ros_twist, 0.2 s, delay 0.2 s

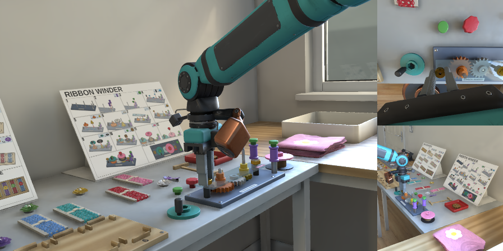R 553 -82 57, 0 0 -100, 32 -95 0, 22. Camera -60 538 311, 72 -68 -15, -69 -72 -6

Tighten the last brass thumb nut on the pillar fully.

twist: {linear: {x: 0.000, y: 0.000, z: 0.000}, angular: {x: 0.00, y: 0.00, z: 0.00}}
gripper: {position: 0.035}
